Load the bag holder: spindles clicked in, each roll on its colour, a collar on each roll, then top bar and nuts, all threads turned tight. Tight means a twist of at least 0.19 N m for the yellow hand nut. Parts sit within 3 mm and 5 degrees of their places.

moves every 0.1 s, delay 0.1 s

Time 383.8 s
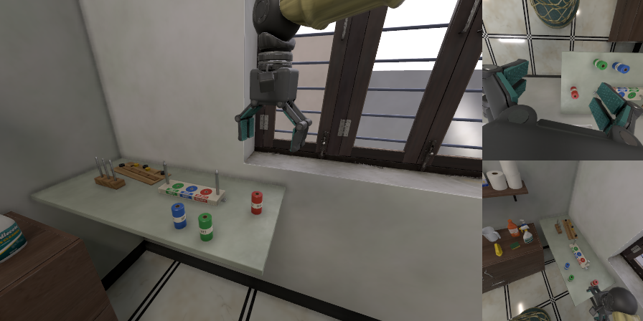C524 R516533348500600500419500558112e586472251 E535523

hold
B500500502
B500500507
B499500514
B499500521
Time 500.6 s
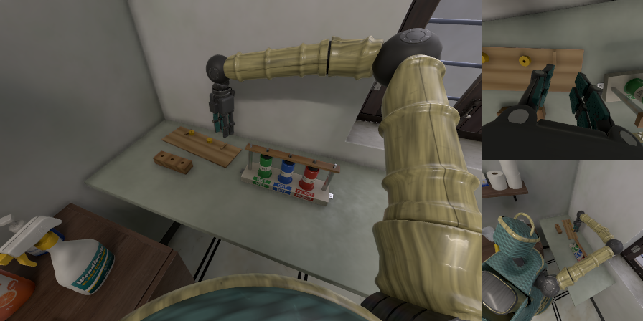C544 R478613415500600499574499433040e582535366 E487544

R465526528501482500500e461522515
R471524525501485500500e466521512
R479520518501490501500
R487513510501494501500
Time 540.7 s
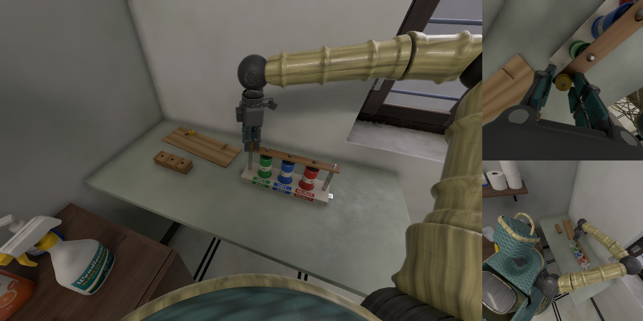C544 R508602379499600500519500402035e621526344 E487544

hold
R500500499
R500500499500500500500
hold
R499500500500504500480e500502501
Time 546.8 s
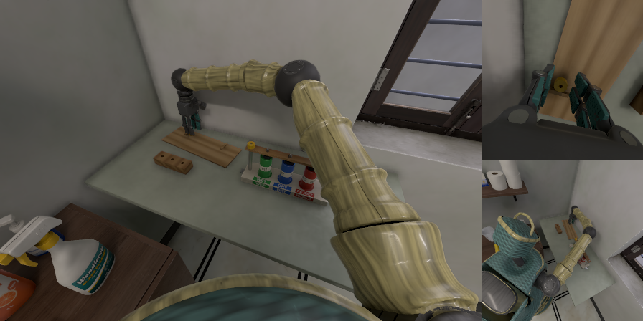C544 R442633443501600500452500412039e536550373 E487544

R499508499
hold
R500500500
hold
R500500500500500500481
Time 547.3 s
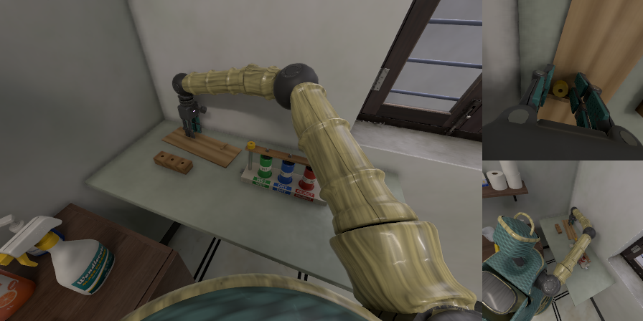C544 R441635443500600500453500412039e535551373 E487544

hold
hold
hold
R500498499
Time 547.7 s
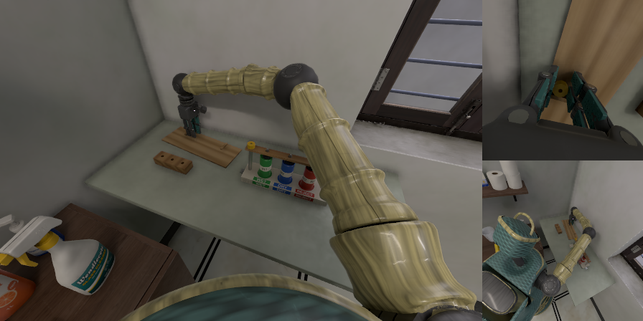C544 R441635443500600500453500412026e535551373 E487544

R501488499500498500500e505496499
R503476498500494500500e509490498
R513468491500487500500e522482498
R524466484500481500500e535478498
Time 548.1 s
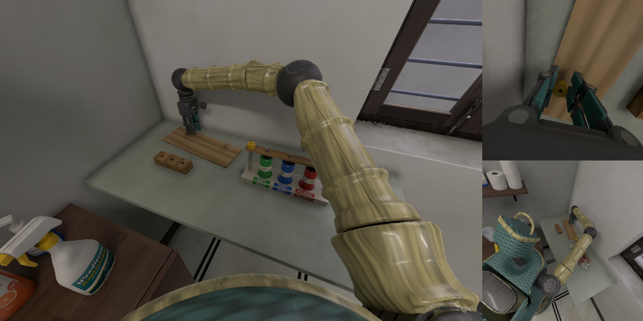C544 R443628442500600500459500409026e537549372 E487544

R532470478500478500500e545477496
R536475476499477500500e549481495
R538480474499476500500e550485494
R539484473499476500500e550487492
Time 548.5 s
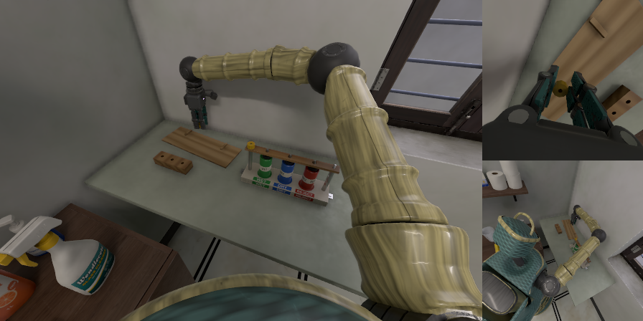C544 R456616433500600501491501400026e555539371 E487544

R540486472499477499500e549491491
R541487472499477499500e549494490
R541489473499476499500e548495488
R541490473499476499500e547497487
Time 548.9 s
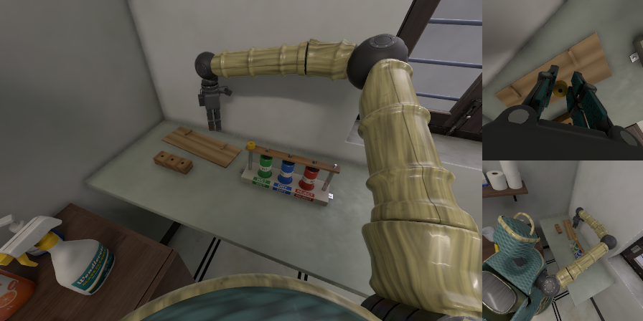C544 R474610421500600501525501403026e577535367 E487544

R541490472499477499500e547499485
R541490472499477499500e546501484
R541491472499477500500
R540490472499477500500
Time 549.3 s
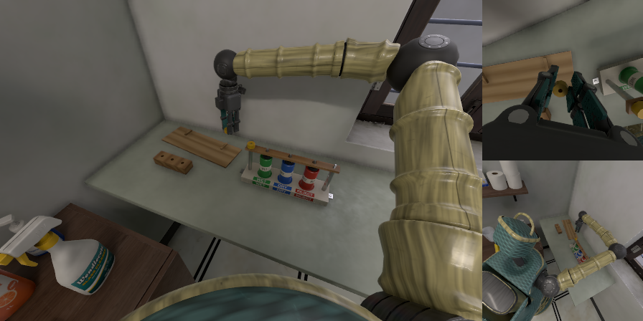C544 R491606409500600501557501418026e598534360 E487544

R541490472499477499500
R541491472499476499500e542506478
R541491472499476499500e542509477
R541491472499477499500e541508475
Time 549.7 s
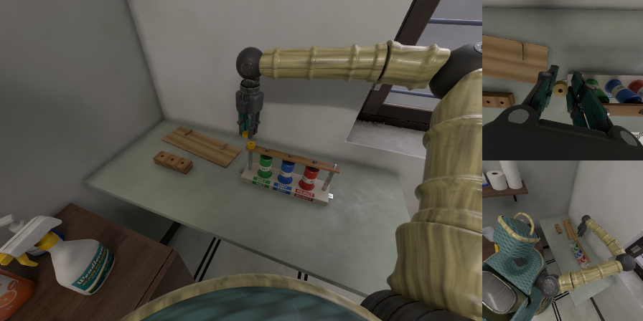C544 R511601395500600501584501446026e622536348 E487544

R541490472499477499500e541509473
R541490472499477499500e539511472
R540491472499477499500e538513471
R541491472499476499500
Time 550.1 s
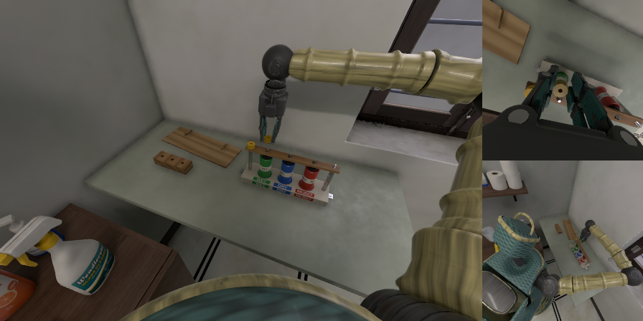C544 R529597383500600501598501478026e639541336 E487544

R541491472499476499500
R541491472499477499500
R541491472499477499500
R541492472499477499500
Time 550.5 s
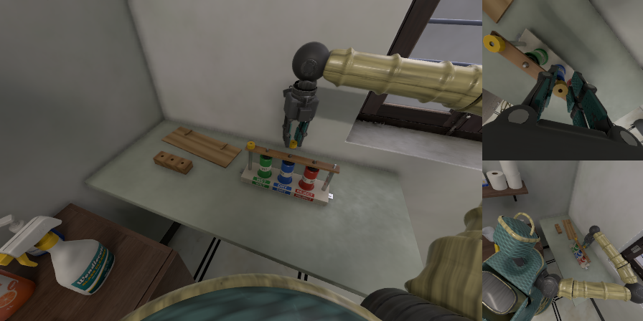C544 R544594373500600501600500508026e651545324 E487544

R541493472499477499500
R541494471499476499500
R540496471499476499500
R538500473499478499500
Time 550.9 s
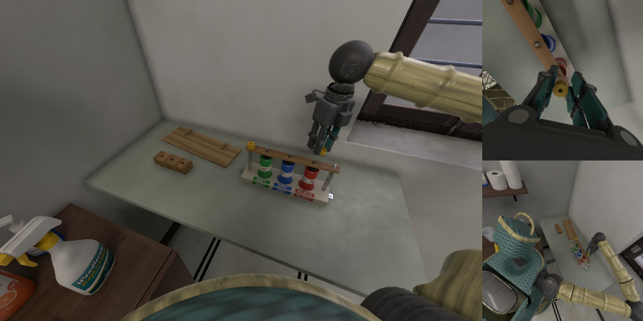C544 R562591360500600501591500543026e665555307 E487544

R530505480499484499500
R520509487499491500500
R509507494499496500500
hold
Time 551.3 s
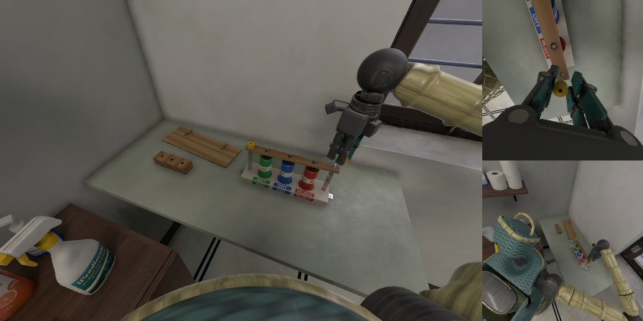C544 R573593353499600501580500560026e673566292 E487544

R499500499
hold
hold
hold
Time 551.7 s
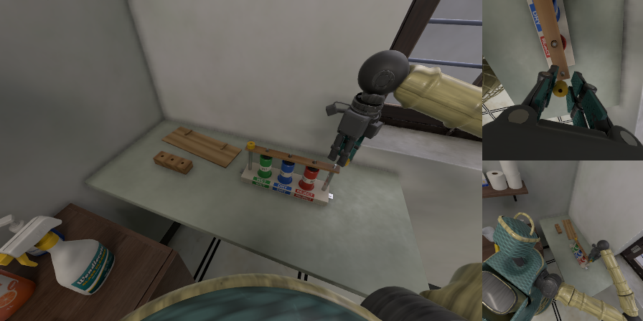C544 R573594352500600500580500560026e673566292 E487544

R496504504
R493509508
R493510508
R495508505
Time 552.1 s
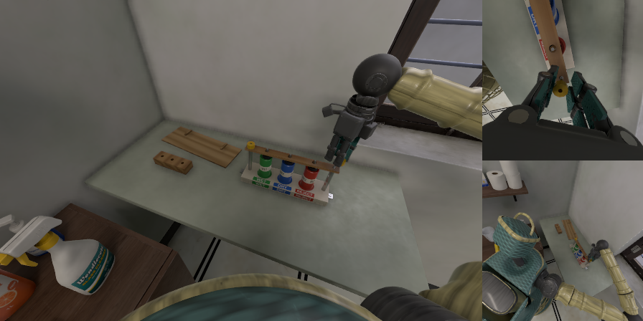C544 R572596355500600500580500560026e672565294 E487544

R498506501
R499506500
R499507500
R499508500
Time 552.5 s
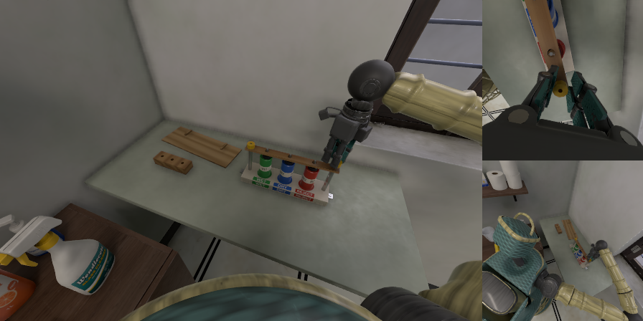C544 R571599356500600500580500560026e672565295 E487544

R499509500
hold
hold
R500502500500500500510
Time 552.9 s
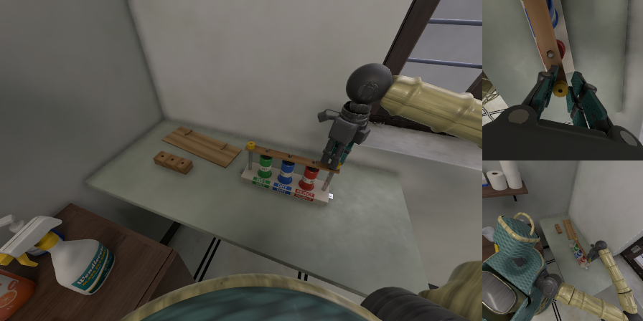C544 R571600356500600500580500560026e672566295 E487544

R500502500500500500508
hold
R499499499
R501498496
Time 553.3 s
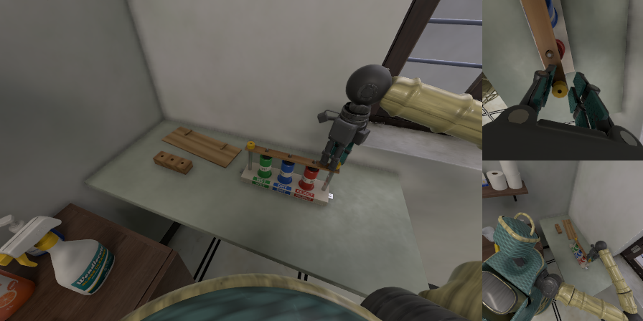C544 R571601356500600500580500560035e672566294 E487544

R505498492
R506499491
R503499495
hold
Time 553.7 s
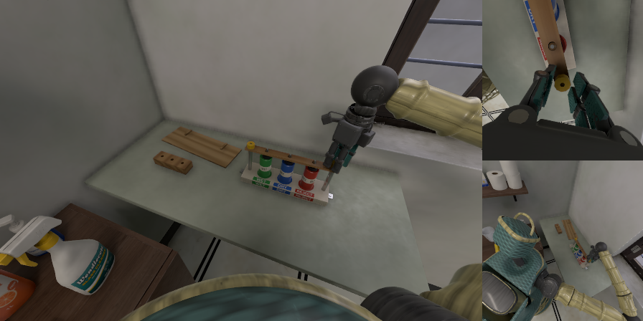C544 R573601353500600501580500560035e673568292 E487544

hold
hold
R500500500500508500486
R499500500500518500500
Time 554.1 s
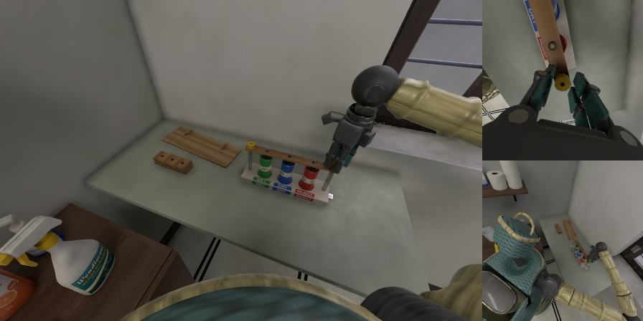C544 R573601353500600500581500559035e673568292 E487544

R499499500500532500500
R500499500500544500500
R500499500500549500500
R500499500500550500495
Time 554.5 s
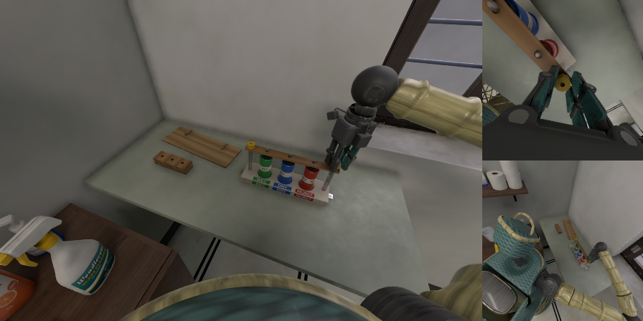C544 R573601353500600500600500501025e673567292 E487544

R500499500500550500500
R500499500500550500500
R499499500501550500500
R499499500501550500500
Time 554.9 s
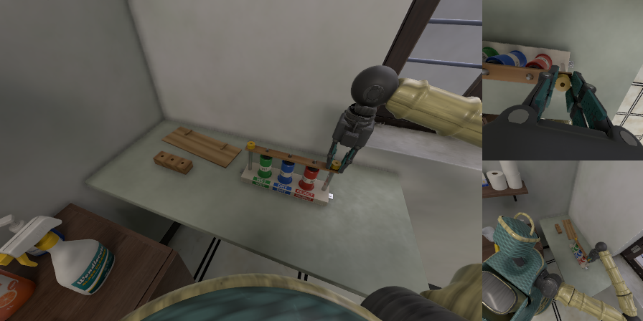C544 R573601353500600500580500439025e673567292 E487544

R499499500500550500500
R499499500501550500500e501504501
R499499500501550500500
R500499500501553501500
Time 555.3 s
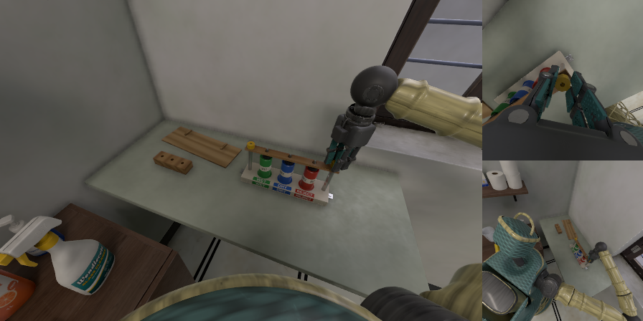C544 R573601353500600500520500402025e673567292 E487544

R500499500501552500500
R499499500501550500500
R499499500501550500500
R499499500500550500500
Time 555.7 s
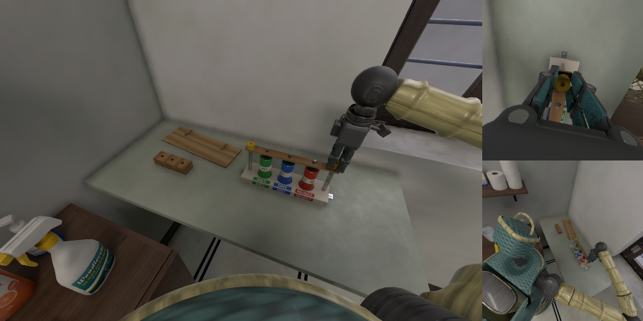C544 R573601353500600500445500417025e673568292 E487544

R499499500500550500500
R500499500501550500500
R500499500501550500500
R500499500500550500500
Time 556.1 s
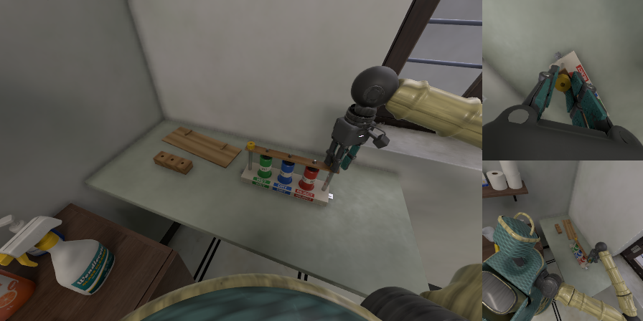C544 R573601353500600500401500486025e673568292 E487544

R500499500500550500500
R500499500501550500500
R500499500501550500500
R500499500500550500500
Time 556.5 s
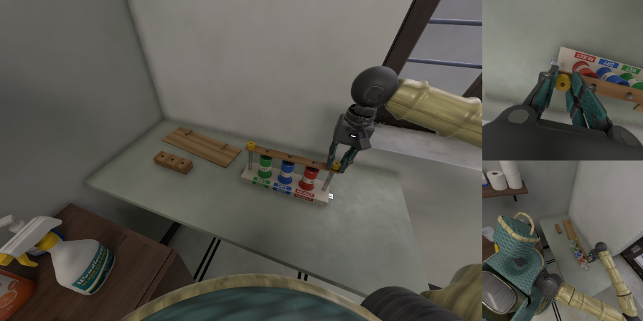C544 R573601353500600500413500550025e673567292 E487544

R500499500500550500500
R500499500501550500500
R500499500501550500500
R500499500501547500500
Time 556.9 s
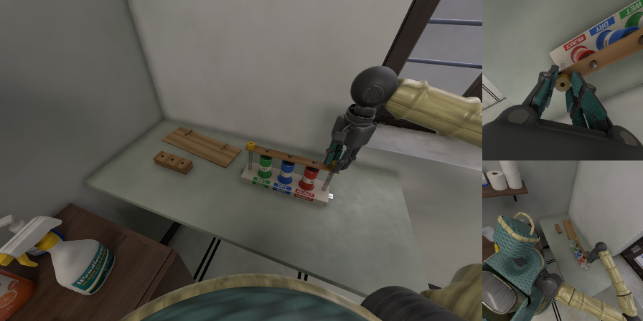C544 R573601353500600500470500596025e673567292 E487544

R500499500501529500500
R500499500501510500500
hold
hold
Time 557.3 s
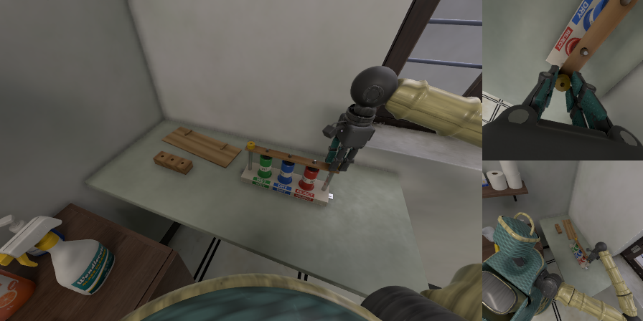C544 R573601353500600500505500600025e673567292 E487544

R500499500501491500510
R500499500501481500500
R500499500500467500500
R499500499500456499500
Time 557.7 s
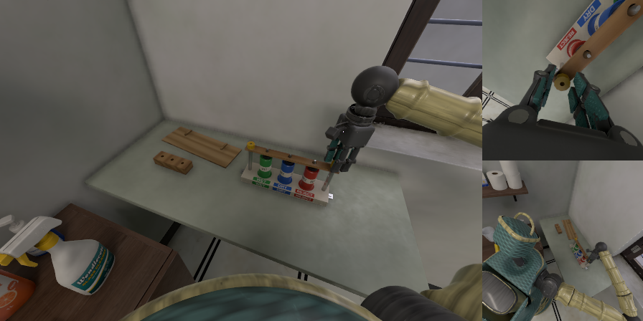C544 R573601353500600500486500599035e673567291 E487544

R499500499500451499500
R499500499500450500500e500504501
R500500500500450500500
R500500500500450500500
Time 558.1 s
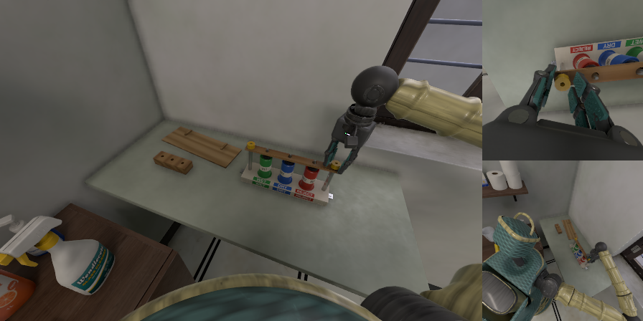C544 R573601353500600500423500564035e673567292 E487544

R499498500500450500500
R499499500500450499500
R499500500500450499500
R499500500500450500500
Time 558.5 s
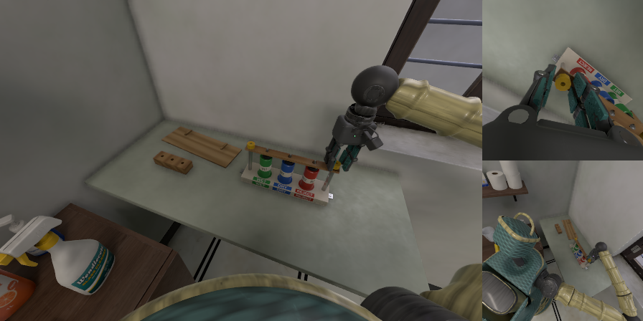C544 R573601353500600500400500494035e673568292 E487544

R499500499500450500500
R500500499500450500500
R500499500500450499500
R499499500500450499500
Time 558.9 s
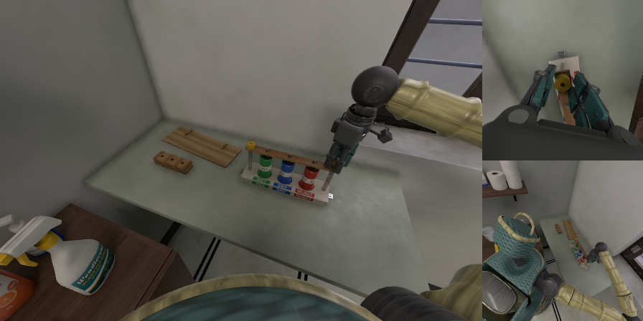C544 R573601353500600500431500428035e673568291 E487544

R499500500500449500500
R499500500500450500500
R500499499500450500500
R499499499500450499500
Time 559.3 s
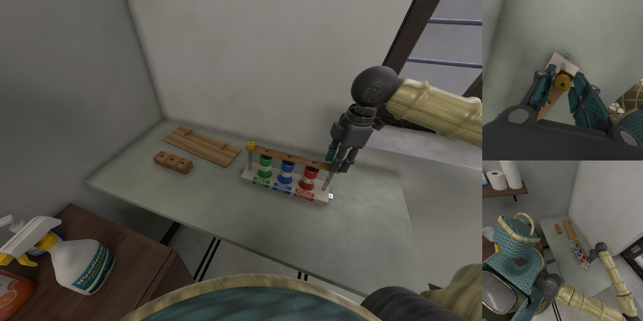C544 R573601353500600500499500400035e673567292 E487544

R499499500500450499500
R499500500500450500500
R500500500500450500500
R500500499500450500500
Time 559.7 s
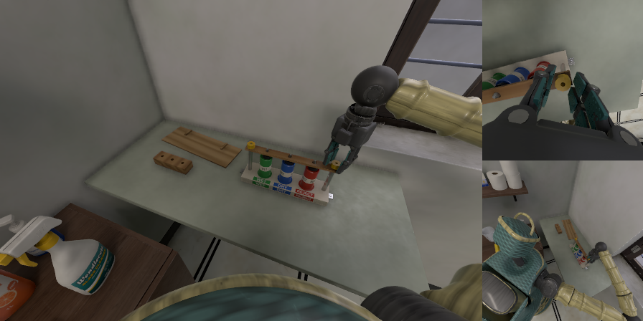C544 R573601353500600500568500427035e673567292 E487544

R499500499500450500500
R499500500500450499500
R500499500500450499500e500503502
R499499500500450500500
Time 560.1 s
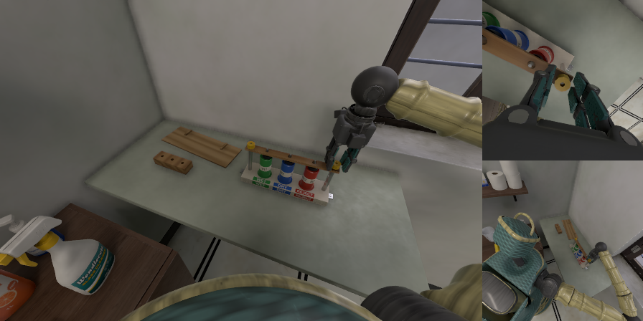C544 R573601353500600501600500493035e673567291 E487544

R499500500500450500500
R499499500500453500500
R499499499500470500500
hold
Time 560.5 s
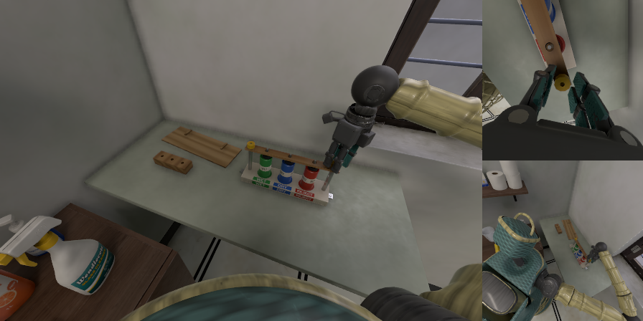C544 R573601353500600500581500559035e673568292 E487544

R500500500
hold
R499500500500502500485
R499500500500508500500
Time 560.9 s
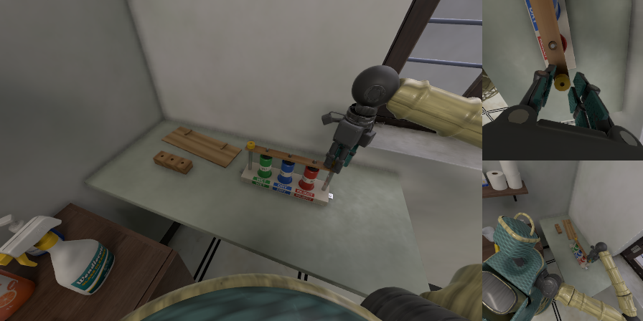C544 R573601353499600500579500561035e673568291 E487544

R499499499500518500500
R500499500500532500500
R500499500500544500500
R500499500500549500500
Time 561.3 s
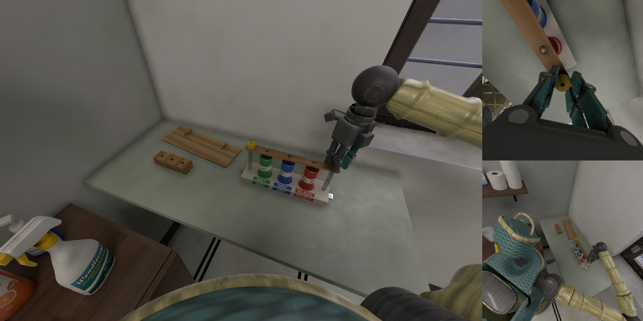C544 R573601353500600500595500530024e673568291 E487544

R500499500500550500500
R500499500500550500500
R500499500500550500500
R499499500500550500500
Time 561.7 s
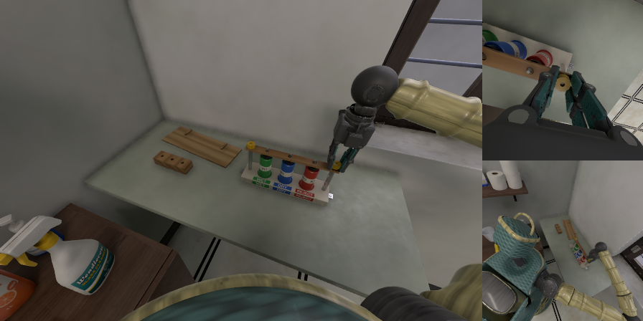C544 R573601353500600500590500457024e673567292 E487544

R499499500500550501500
R499499500500551501500
R499499500500551500500
R499499500501550500500
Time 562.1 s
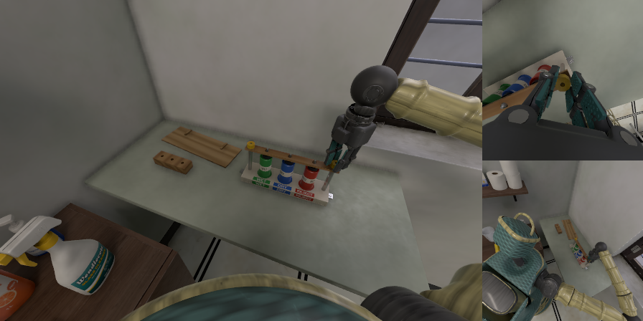C544 R573601353500600500536500407024e673567292 E487544

R499499500501550501500
R499499500501550501500
R499499500501550500500
R499499500501550500500
